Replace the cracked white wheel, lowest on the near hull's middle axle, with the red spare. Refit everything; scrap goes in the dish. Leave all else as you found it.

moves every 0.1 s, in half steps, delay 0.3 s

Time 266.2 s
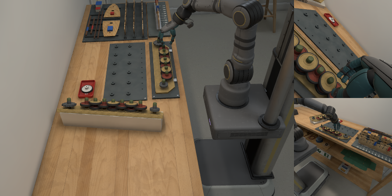C543 R516687553500600500400500497023t513522604i521558606m505557605e586625495

hold
R506476500t500496500i500503500m500503500
R514454501t500491500i500509500m500509500
R518438500t500485500i500514500m500514500e497502479
R518436500t500482500i500517500m500517500
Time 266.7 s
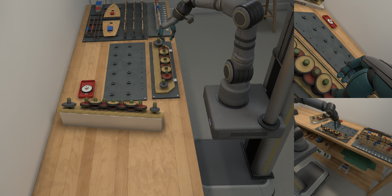C543 R517683554500600500400500497023t513522604i520557605m505557605e587625494

R517440501t500483500i500516500m500516500
R517444501
R514450501
R514456501
R508470501
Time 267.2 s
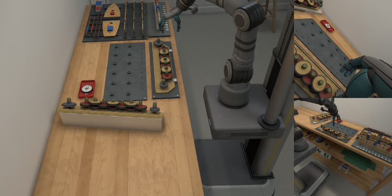C543 R520671554500600500400500497062t513502605i521577605m505577605e586625491

hold
hold
R498500501
hold
hold
